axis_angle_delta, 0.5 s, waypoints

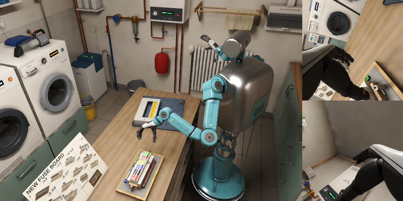R 528 -257 1294, 97 -11 -22, 25 32 91, 96, tips 15 -12 123, 21 106 124, 4 106 125. L 205 630 993, -20 33 -93, -87 -50 1, 80, tips 15 1 125, 21 -95 125, 4 -94 125. Base. Camera -614 1225 2014, 64 -50 -58, -63 -78 -3

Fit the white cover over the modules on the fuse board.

right position: 0.1 0.1 0.0; thumb: 0.0 0.0 0.0; index: 0.0 0.0 0.0; middle: 0.0 0.0 0.0
left position: 12.4 -7.7 0.1; rotation: -0.87 -0.25 0.42 8.6; gripper: 6.8; thumb: 0.0 -0.9 0.0; index: 0.0 0.9 0.0; middle: 0.0 0.5 0.0
base: 0.0 -0.1 0.0
